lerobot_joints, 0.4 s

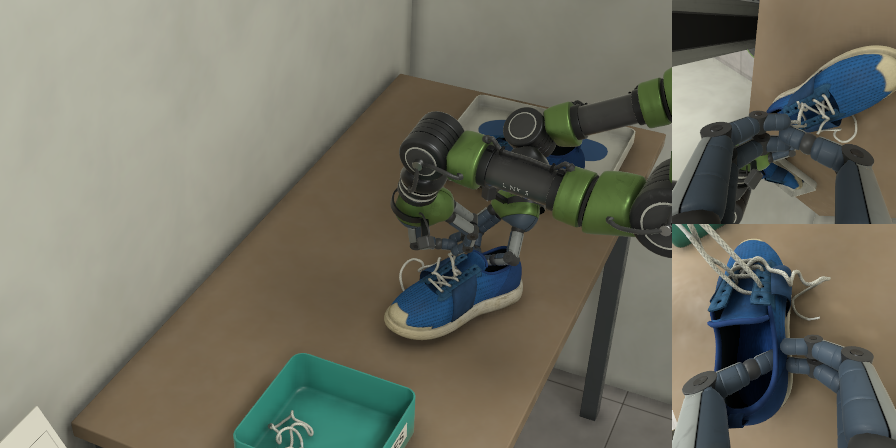R joints -11 8 57 56 -81 12, 485 15 55, 37 55 -75, 83 -56 -1, 1, tips 0 -11 128, 12 5 130, -12 8 131. L joints -4 6 88 9 -77 -155, 482 123 159, -37 -39 -85, 86 20 -46, 0, tips 0 4 128, 12 -3 131, -12 1 129. Torso joints 822. Base. Camera 23 1438 1213, 37 -72 -59, -89 -45 -1
{"right_j1.pos": -10.8, "right_j2.pos": 8.4, "right_j3.pos": 56.8, "right_j4.pos": 55.8, "right_j5.pos": -81.4, "right_j6.pos": 12.3, "right_grip.pos": 1, "right_thumb_x.pos": 0.0, "right_thumb_y.pos": -11.3, "right_thumb_z.pos": 127.9, "right_index_x.pos": 11.5, "right_index_y.pos": 5.4, "right_index_z.pos": 129.7, "right_middle_x.pos": -11.5, "right_middle_y.pos": 7.8, "right_middle_z.pos": 131.2, "left_j1.pos": -3.5, "left_j2.pos": 6.3, "left_j3.pos": 87.7, "left_j4.pos": 8.9, "left_j5.pos": -77.3, "left_j6.pos": -154.6, "left_grip.pos": 0, "left_thumb_x.pos": 0.0, "left_thumb_y.pos": 3.9, "left_thumb_z.pos": 127.9, "left_index_x.pos": 11.5, "left_index_y.pos": -2.5, "left_index_z.pos": 130.9, "left_middle_x.pos": -11.5, "left_middle_y.pos": 1.2, "left_middle_z.pos": 128.5, "t1.pos": 822.4, "forward.pos": 0.0, "left.pos": 0.0, "turn_left.pos": 0.0}

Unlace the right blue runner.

{"right_j1.pos": -10.7, "right_j2.pos": 8.3, "right_j3.pos": 55.7, "right_j4.pos": 55.7, "right_j5.pos": -80.4, "right_j6.pos": 10.1, "right_grip.pos": 0, "right_thumb_x.pos": 0.0, "right_thumb_y.pos": 4.1, "right_thumb_z.pos": 117.6, "right_index_x.pos": 11.5, "right_index_y.pos": -4.7, "right_index_z.pos": 123.6, "right_middle_x.pos": -11.5, "right_middle_y.pos": -6.3, "right_middle_z.pos": 122.2, "left_j1.pos": -2.9, "left_j2.pos": 5.9, "left_j3.pos": 88.9, "left_j4.pos": 9.0, "left_j5.pos": -78.3, "left_j6.pos": -155.0, "left_grip.pos": 0, "left_thumb_x.pos": 0.0, "left_thumb_y.pos": -9.6, "left_thumb_z.pos": 117.4, "left_index_x.pos": 11.5, "left_index_y.pos": 11.2, "left_index_z.pos": 121.3, "left_middle_x.pos": -11.5, "left_middle_y.pos": 9.3, "left_middle_z.pos": 123.0, "t1.pos": 821.8, "forward.pos": 0.1, "left.pos": 0.0, "turn_left.pos": 0.0}
